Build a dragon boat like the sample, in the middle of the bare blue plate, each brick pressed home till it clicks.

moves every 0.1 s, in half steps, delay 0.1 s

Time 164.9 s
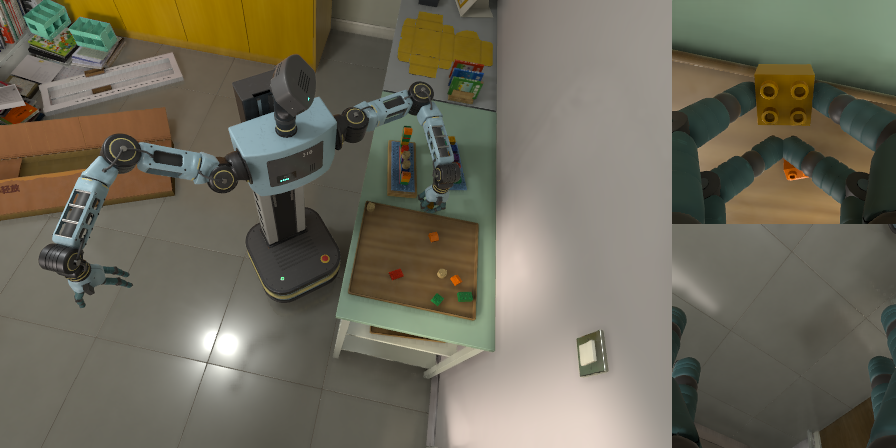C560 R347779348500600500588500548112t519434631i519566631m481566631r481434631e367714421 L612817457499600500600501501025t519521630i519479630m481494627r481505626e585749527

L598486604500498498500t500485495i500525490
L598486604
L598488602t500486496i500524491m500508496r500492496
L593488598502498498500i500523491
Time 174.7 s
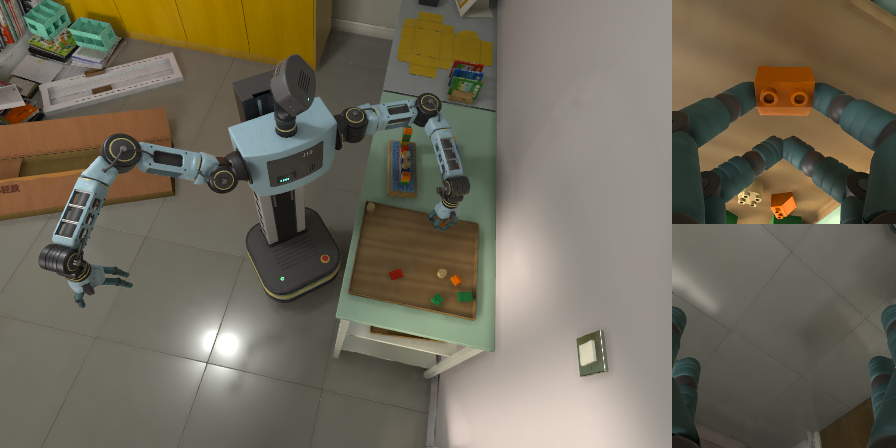C560 R347779348500600500588500548112t519434631i519566631m481566631r481434631e367713421 L618817439503599488597500524025t519521630i519479631m481494626r481505626e591750517

L533482646502510502500i500527489m500510495
L535486645500510502500t500484495i500526489m500509495r500490495e442498592
L535488645500508500500t500485495i500525490m500509496r500491496e439500584
L533488646500508500500m500508496e439502576
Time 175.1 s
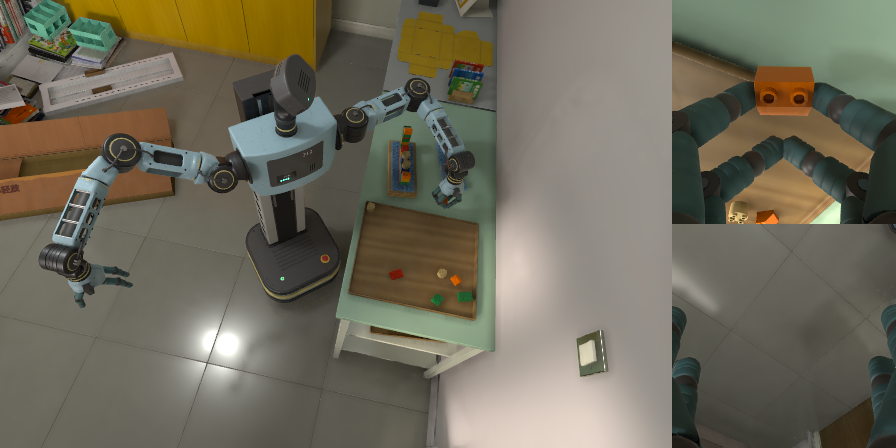C560 R347779348500600500588500548112t519434631i519566631m481566631r481434631e367713421 L625814465502599488598500518025t519521630i519479631m481494626r481506627e581749532

L533488646502508500500i500524490r500492496e440500566
L533488646502510500500t500486496i500523491m500507497e443498555
L535488645502510500500r500493496e446500545
L535488645502510500500e451502539
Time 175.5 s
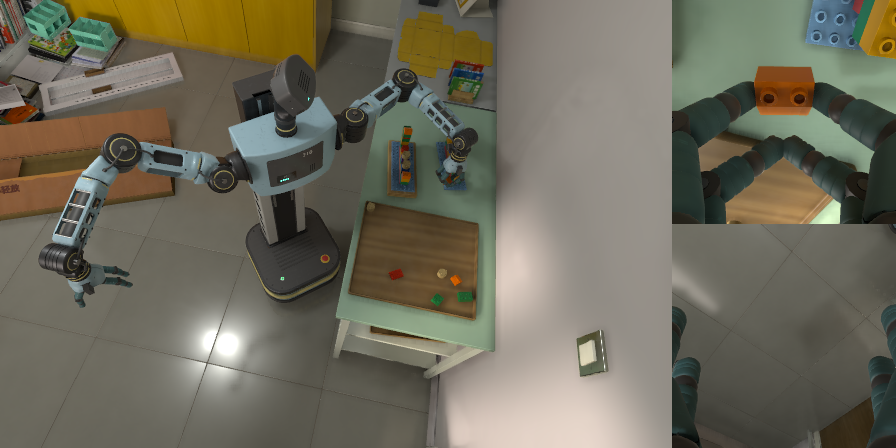C560 R347779348500600500588500548112t519434631i519566631m481566631r481434631e367713421 L629812486501599488599500514025t519521630i519479631m481494627r481506627e572749542

L535488645500508500500t500487496i500522492m500506497r500494497
L533488644500508500500i500521492m500505497
L535488643502508500500m500505498r500495498
L533490644502510500500t500488497i500520493m500504498e483502510
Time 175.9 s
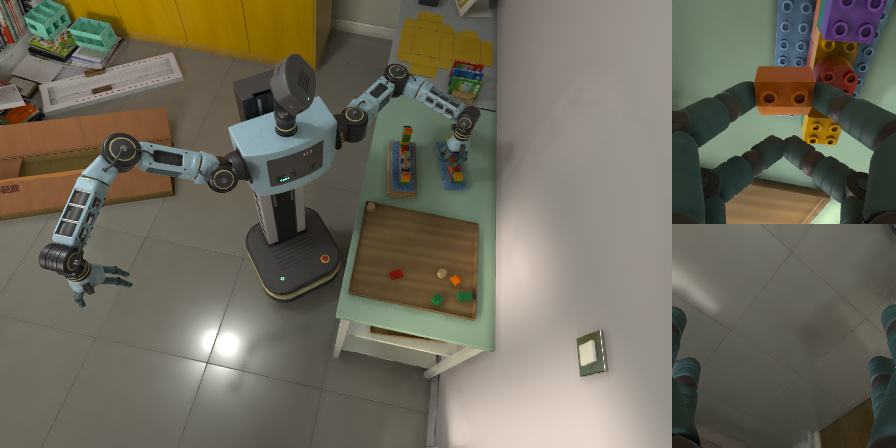C560 R347779348500600500588500548112t519434631i519566631m481566631r481434631e367713421 L636810512500599487600501508026t519521630i519479631m481493627r481506627e565749547

L535490639502508500500r500496498e490504505
L532494630502508500500
L528498610502506500500i500519493
L522504588t500489497i500518494m500503499r500497499
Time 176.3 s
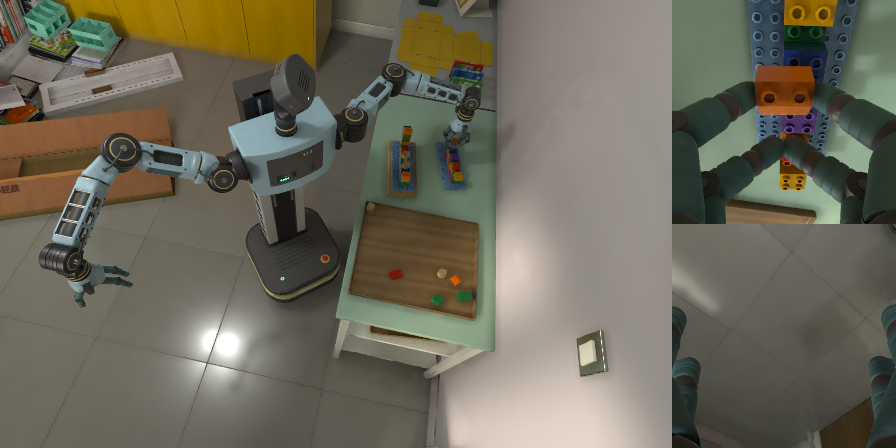C560 R347779348500600500588500548112t519434631i519566631m481566631r481434631e367713421 L640809531499599487600501504026t519521631i519479631m481493627r481506627e565749547

L515512559502504498500t500490497i500517494m500502499r500498499
L509518533m500501499
L503518514t500491497i500516494r500499499
L500514504i500516495m500501500
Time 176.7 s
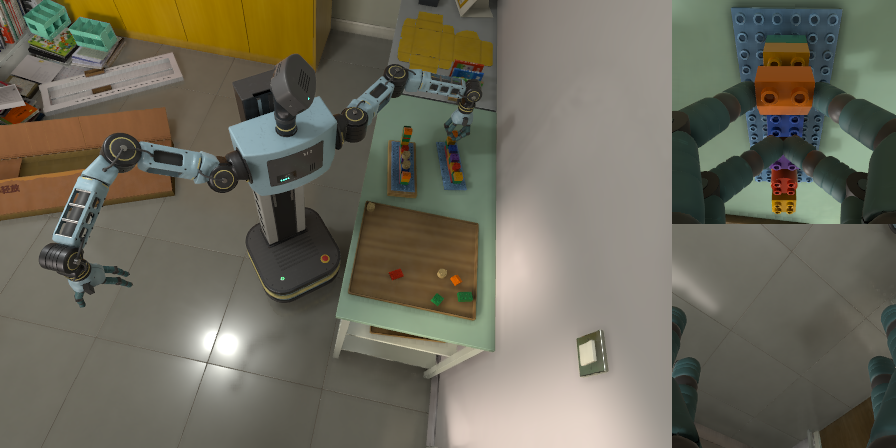C560 R347779348500600500588500548112t519434631i519566631m481566631r481434631e367713421 L642811539500599488600500502026t519521631i519479631m481493627r481506627e566750546

hold
Lt500489497i500518494m500503499r500497499
Li500519493m500504498r500496498
hold
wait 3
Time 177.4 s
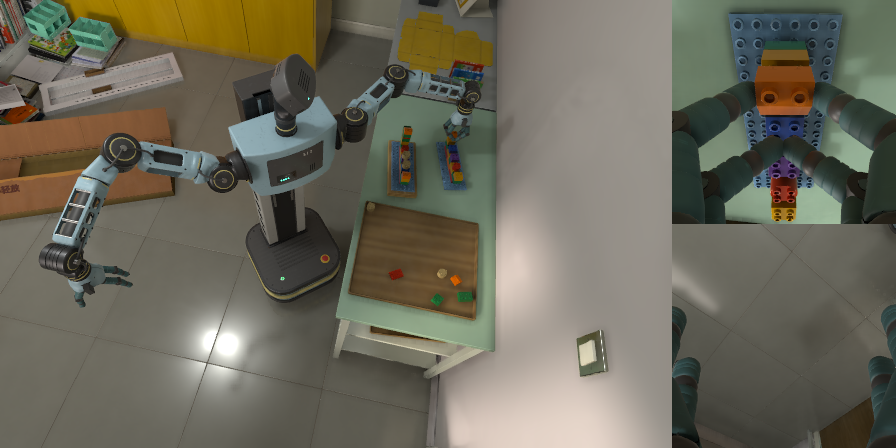C560 R347779348500600500588500548112t519434631i519566631m481566631r481434631e367713421 L642812539500599488600500502026t519521631i519479631m481493627r481506627e566750546

L500500496
hold
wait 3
L500502500500498500500
L502504500
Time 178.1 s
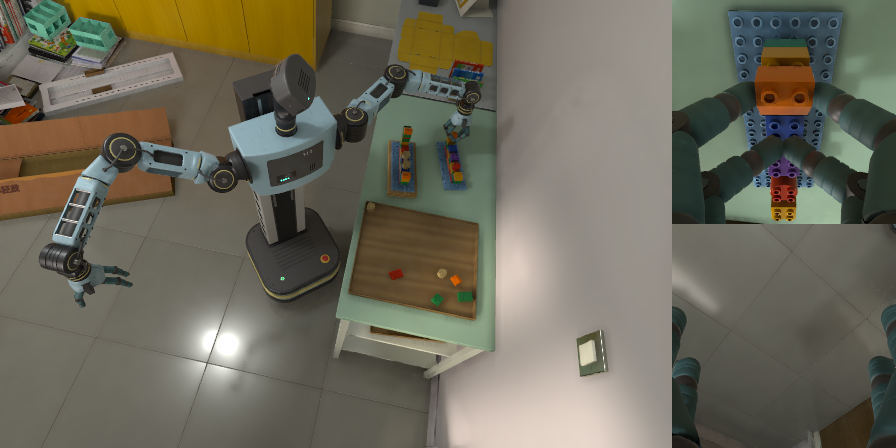C560 R347779348500600500588500548112t519434631i519566631m481566631r481434631e367713421 L642812538500599488600500503026t519521631i519479631m481493627r481506627e566750546

L502506500
L500508500
L500508500
L498510500
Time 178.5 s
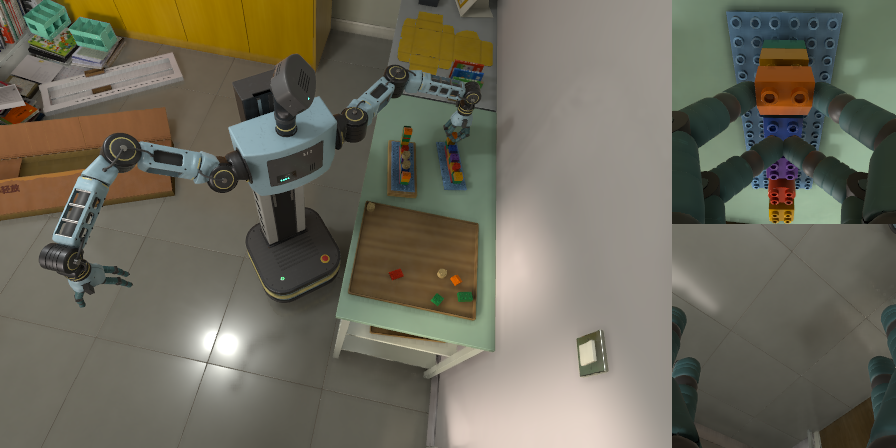C560 R347779348500600500588500548112t519434631i519566631m481566631r481434631e367713421 L642813538500599488600500503026t519521631i519479631m481493627r481506627e566750546

L500510500
L500510500
hold
hold
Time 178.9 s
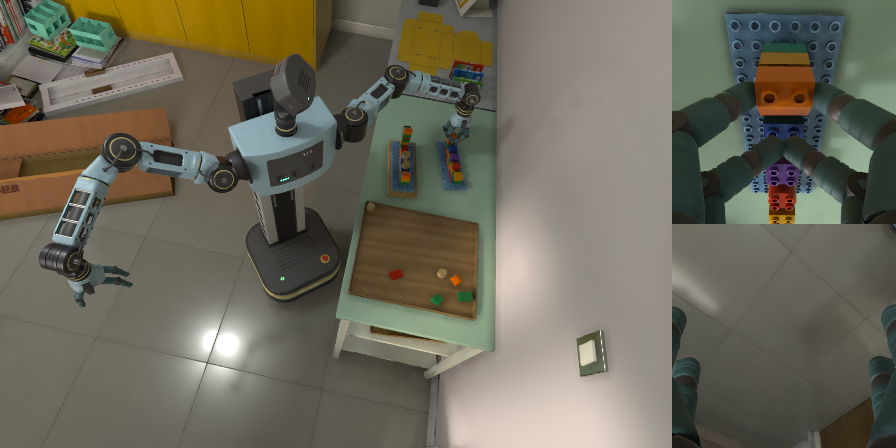C560 R347779348500600500588500548112t519434631i519566631m481566631r481434631e367713421 L642814538500599488600500503026t519521631i519479631m481493627r481506627e567750546

hold
L500510498t500486495i500522491m500507496r500493496
L500516498500500500500t500478490i500534483m500518489r500482489
L500522498t500473487i500539477m500523484r500477484
L502524496i500540477m500523485r500477485
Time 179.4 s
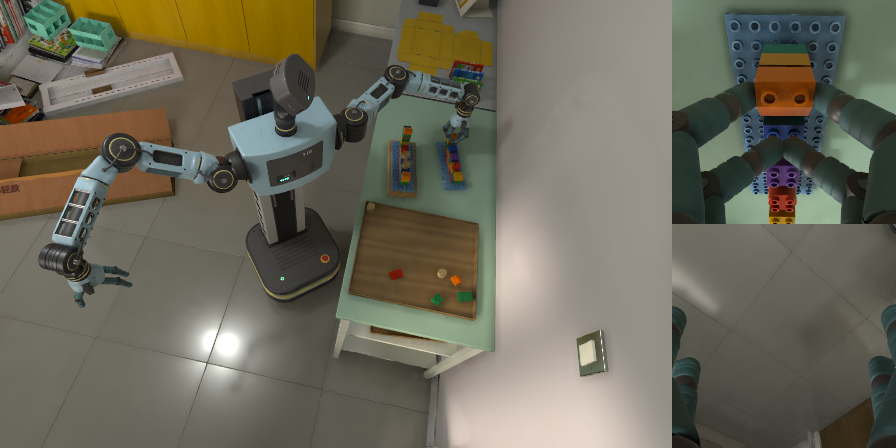C560 R346779348500600500588500548112t519434631i519566631m481566631r481434631e367713421 L642815538501599488600500503025t519521630i519479631m481494626r481505626e567751546

hold
L502520498i500539478
hold
hold
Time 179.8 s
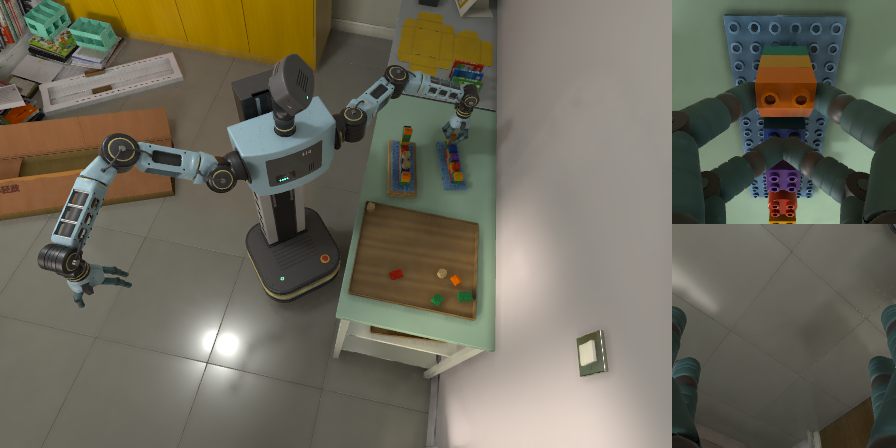C560 R346779348500600500588500548112t519434631i519566631m481566631r481434631e367713421 L642816538501599489600499503024t519521630i519480630m481495626r481505626e567751546

L500510500t500480492i500531485m500517489r500483489
L500502500t500493498i500511497m500506497r500494497e494510503
Re500502500 L500498500t500501500i500499500m500499500r500501500e494506505
L500498500t500503500i500497500m500497500r500503500
L500498500t500504500i500495500m500496500r500505500
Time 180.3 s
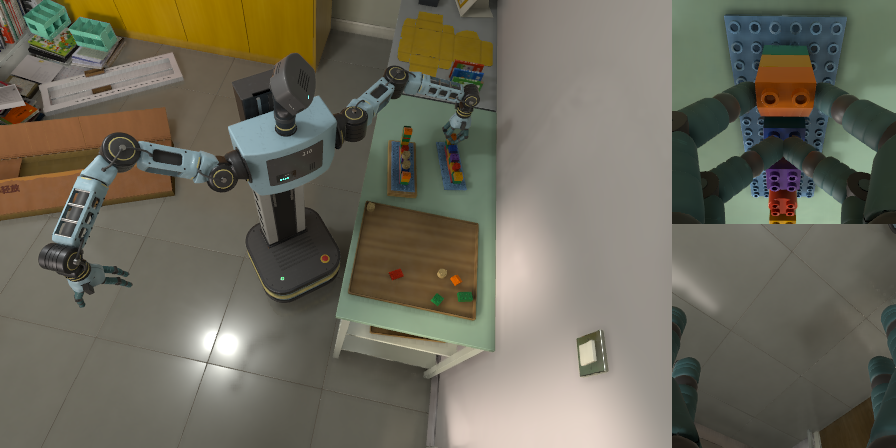C560 R347779348500600500588500548112t519434631i519566631m481566631r481434631e367713421 L642816538500599489600500503029t519523630i519478631m481492626r481507626e566751546

L500494500t500509501i500492500m500484503r500517503
L500484500t500507501i500492500m500482504r500518504
L500470498t500502501i500496501m500484504r500516504
L497456486500502500500t500499500m500490502r500510502
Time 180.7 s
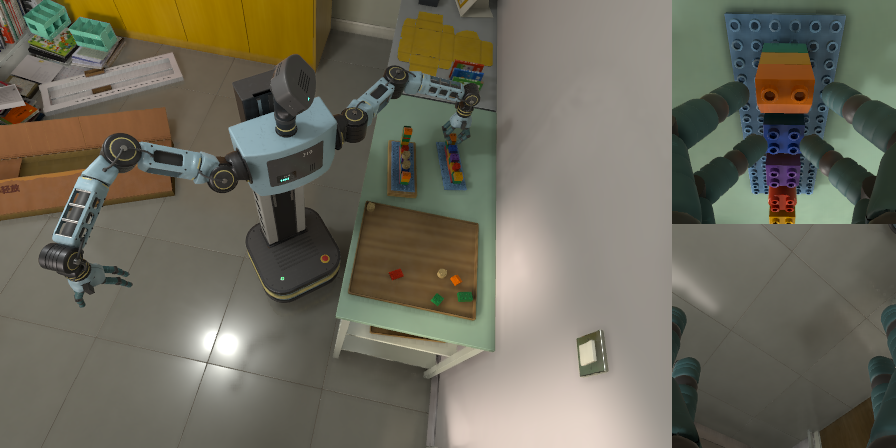C560 R347779348500600500588500548112t519434631i519566631m481566631r481434631e367713421 L642814538500599488600500503044t519531631i519470631m481477630r481523630e566751546

L493448468500508500500t500499500r500506501
L488454437500520500500m500497501
L484468407500532500500e502494500
L479486381500542500500e510500495
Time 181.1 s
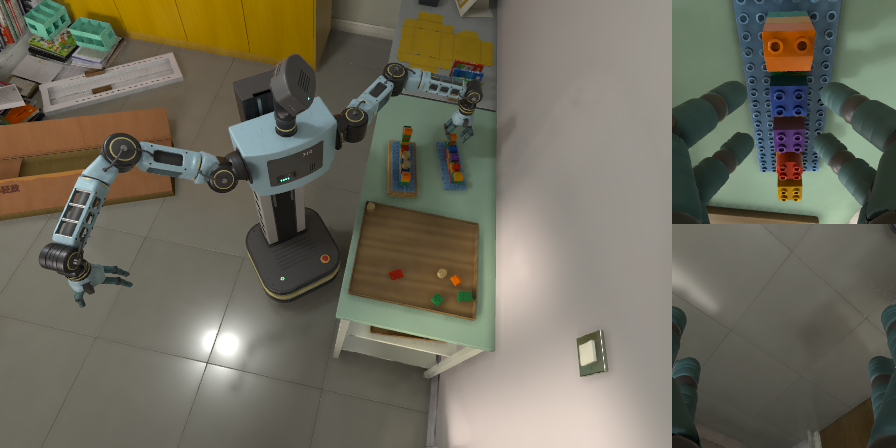C560 R347779348500600500588500548112t519434631i519566631m481566631r481434631e367713421 L641806530500599489600500495043t519529631i519470631m481471631r481529631e565748547

L478500367500548500500m500499500e519504488
L475508360498550502500e526504482
L475512358498552502500e534502475
L475514358498552502500e539502468
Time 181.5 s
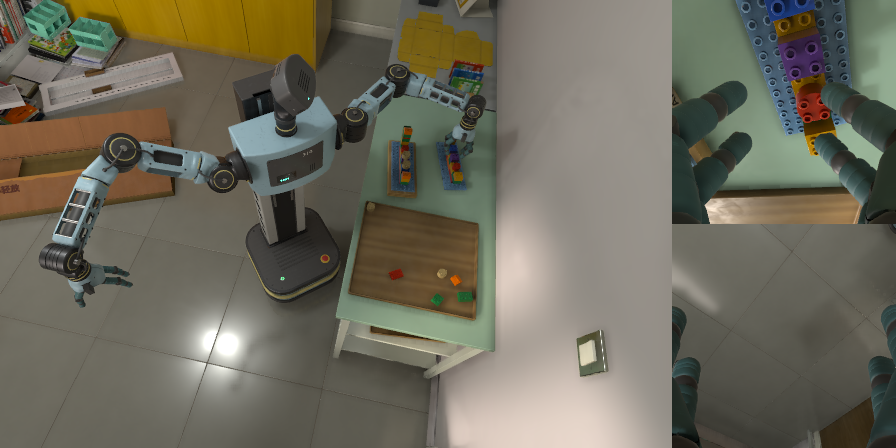C560 R347779348500600500588500548112t519434631i519566631m481566631r481434631e367713421 L637807508496599489595500468043t519529631i519470631m481470631r481529631e569749544

L475514360498552500500e545500462
L475514360498550500500e550502455
L475514360498550500500e553502447
L475514360498550500500e557502437
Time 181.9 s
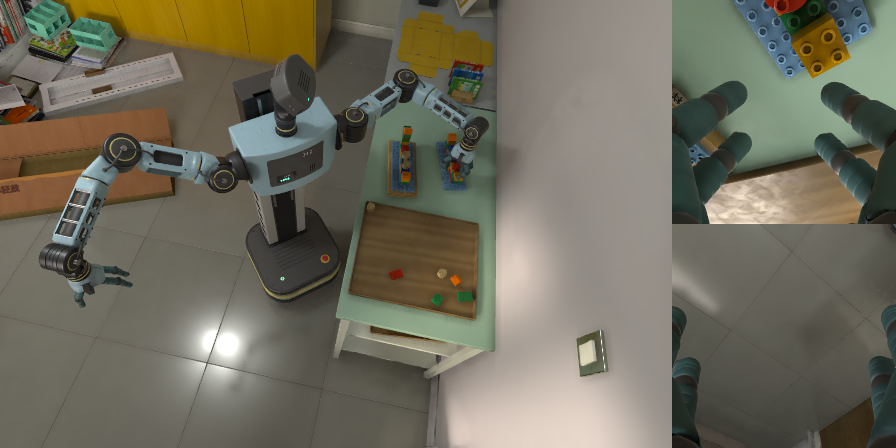C560 R347779348500600500588500548112t519434631i519566631m481566631r481434631e367713421 L633809485493599491582500442043t519529631i519470631m481470631r481529631e577749537

L475514360498552500500e558502430
L473514360498552500500
L473514360498552500500
L473512360498550500500
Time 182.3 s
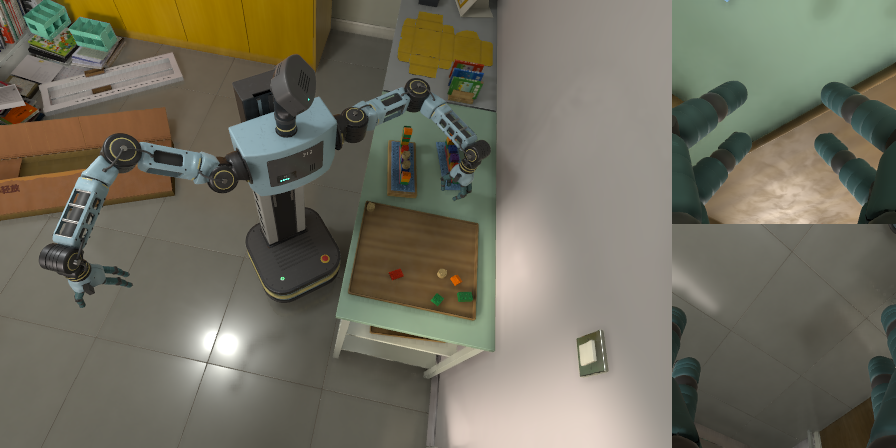C560 R347779348500600500588500548112t519434631i519566631m481566631r481434631e367713421 L628812459490599493558500419043t519529631i519470631m481470631r481529631e586749525

L475512360498550500500
L475512360498550500500
L475514360500552500500
L473514360500552500500e529502375
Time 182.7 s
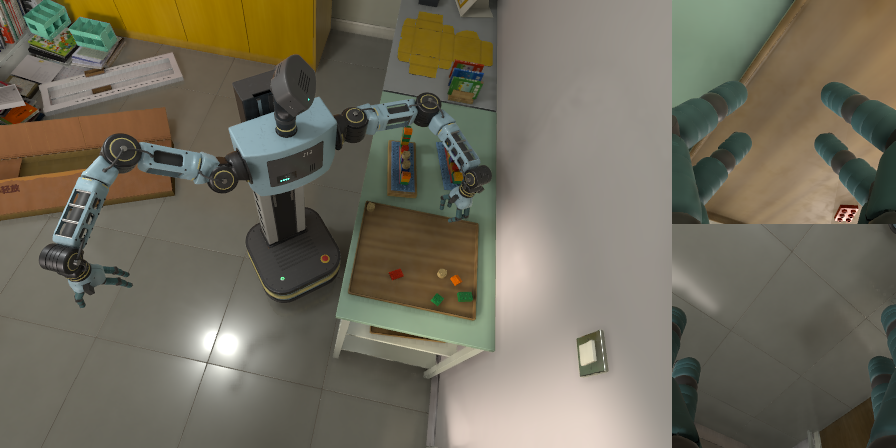C560 R347779348500600500588500548112t519434631i519566631m481566631r481434631e367713421 L625814439488599496536501407043t519529631i519470631m481470631r481529631e594750507

L473514362498552500500e520498370
L473512362498550498500e508502367
L476512364498550498500e497504362
L476510364498550498500e485512355
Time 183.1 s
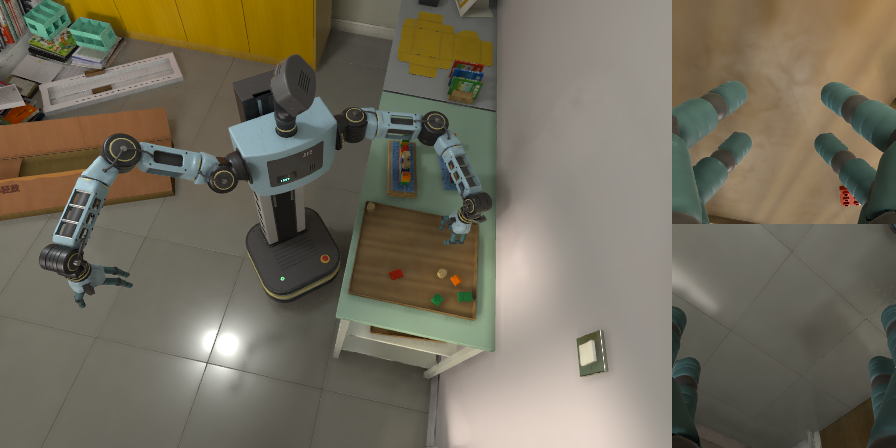C560 R347779348500600500588500548112t519434631i519566631m481566631r481434631e367713421 L621816416487599500508501400043t519529631i519470631m481470631r481529631e596751485

L476510370498548498500
L478510386498540500500
L481510403498532498500
L488508431498520498500
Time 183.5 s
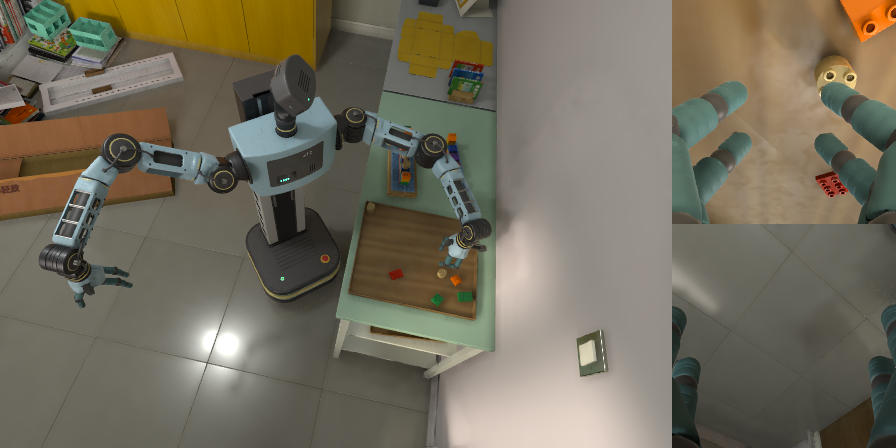C560 R347779348500600500588500548112t519434631i519566631m481566631r481434631e367713421 L617818396487599503484501401043t519529631i519470631m481470631r481529631e591753463

L492504453
hold
L499500490
hold
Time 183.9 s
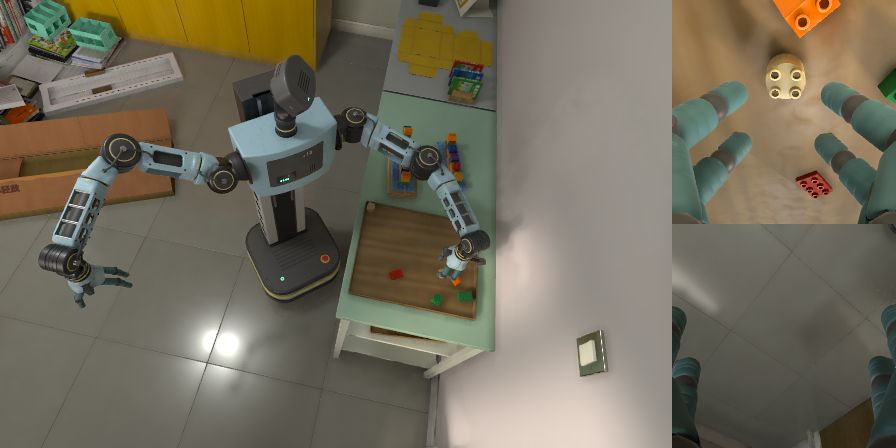C560 R347779348500600500588500548112t519434631i519566631m481566631r481434631e367713421 L616819390488599503479500402043t519529631i519470631m481470631r481529631e587754456

hold
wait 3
L500498504
L503498506
hold
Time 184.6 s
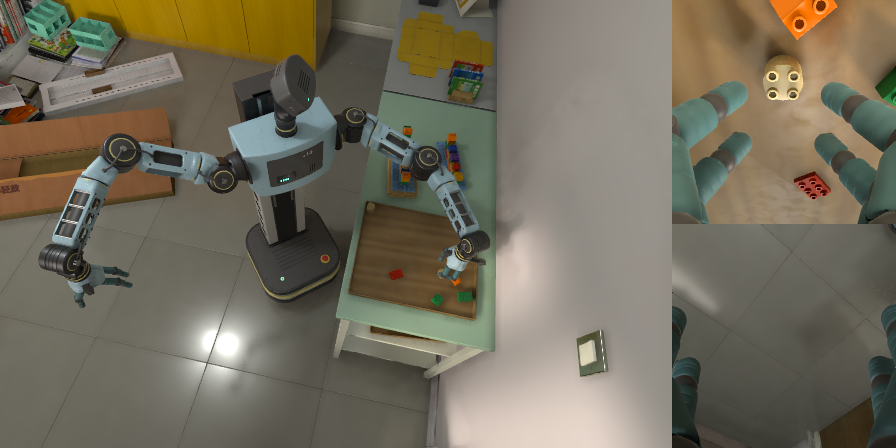C560 R347779348500600500588500548112t519434631i519566631m481566631r481434631e367713421 L616819390488599503479500402043t519529631i519470631m481470631r481529631e587754456

hold
hold
L494506505
L486514505
L480528506500502500500
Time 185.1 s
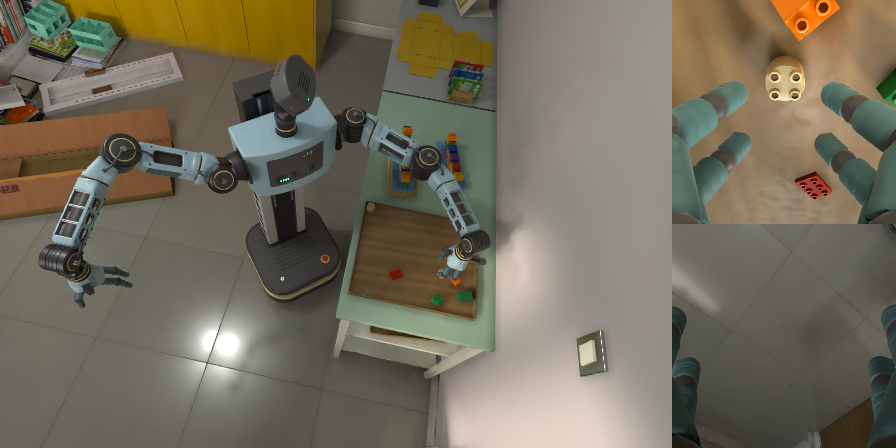C560 R347779348500600500588500548112t519434631i519566631m481566631r481434631e367713421 L616819390488599503479500402043t519529631i519470631m481470631r481529631e588754457

L478540506
L484548505
L490548505t500495500i500507500m500506500r500495500
L496538502t500497500i500505499m500504499r500497500
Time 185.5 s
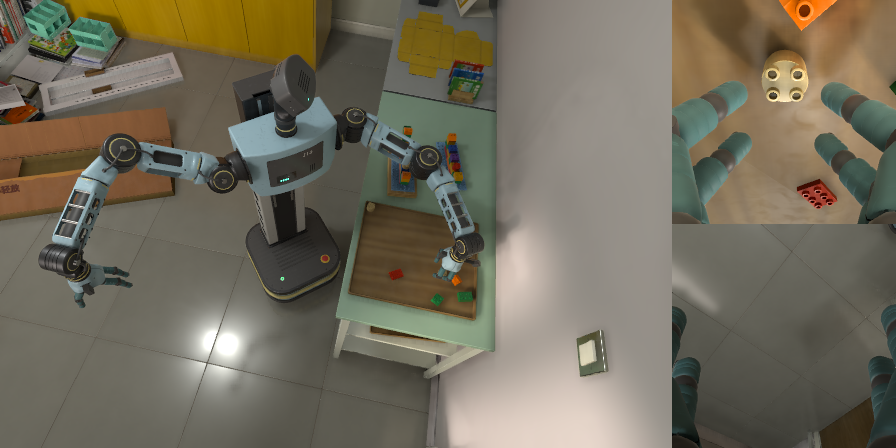C560 R347779348500600500588500548112t519434631i519566631m481566631r481434631e367713421 L613826391488599503479500402040t519528631i519472632m481471631r481528631e588757458

L498528502t500489498i500518495m500518496r500483496
Lt500496500i500506500m500505500r500496500
Lt500496501i500500501m500503501r500497501
Lt500499500i500502500m500501501r500499501
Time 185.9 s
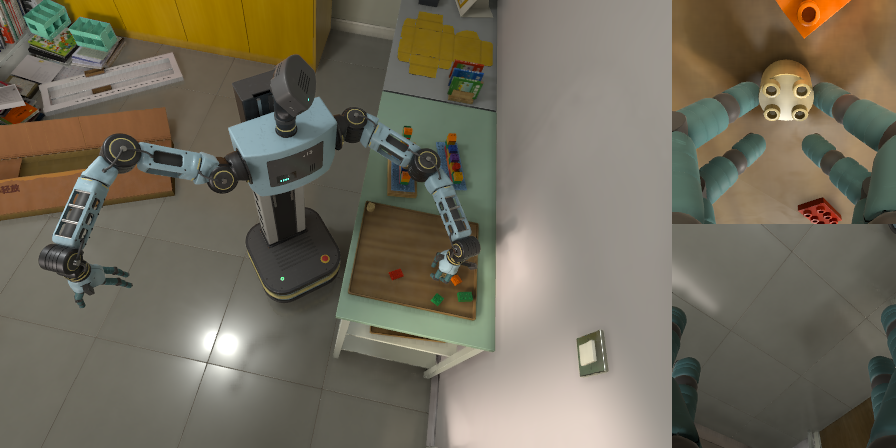C560 R347779348500600500588500548112t519434631i519566631m481566631r481434631e367713421 L613830391488599503479500402028t519523631i519479631m481481630r481519630e587758457

Lt500488496i500520493m500518494r500482494
Lt500479491i500534483m500531484r500469484
L500498502t500476489i500537479m500532481r500469481
L500486502t500476490i500537480m500520488r500480488
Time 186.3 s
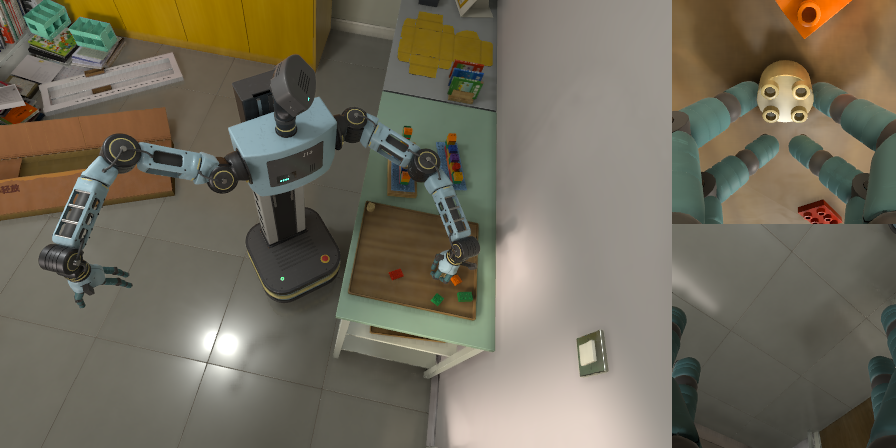C560 R347779348500600500588500548112t519434631i519566631m481566631r481434631e367713421 L613830391488599503479500402025t519521630i519480631m481495626r481505626e587758457

L501470506t500478492i500534483m500517491r500483491
L504450520500494500500t500480492i500532484m500515491r500485492
L510436539500486500500t500481493i500531485m500514492r500486492
L516436569500472500500t500482493i500529486m500513493r500487493
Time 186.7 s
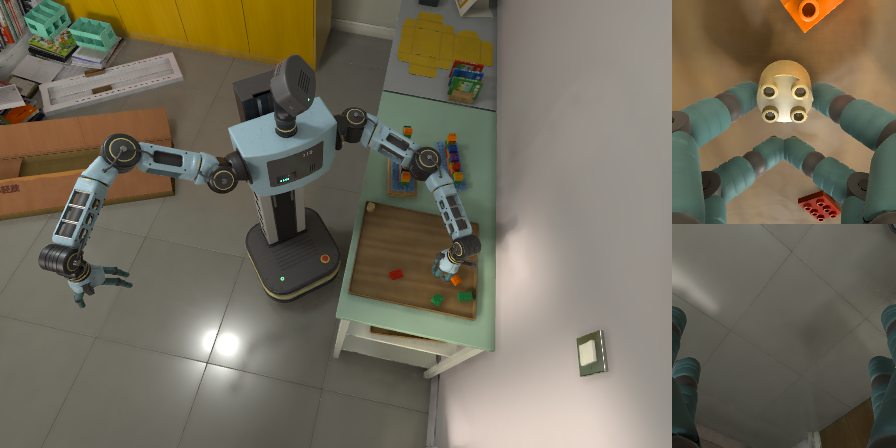C560 R347779348500600500588500548112t519434631i519566631m481566631r481434631e367713421 L613824393488599502481500402025t519521630i519480631m481495626r481505626e590755461

L521446597500462502500t500483494i500528487m500512494r500488494
L527460618500454502500i500528488m500511494r500489494
L528474628500450502500t500483495r500489495
L528482632500450502500t500484495i500527489m500510495r500490495
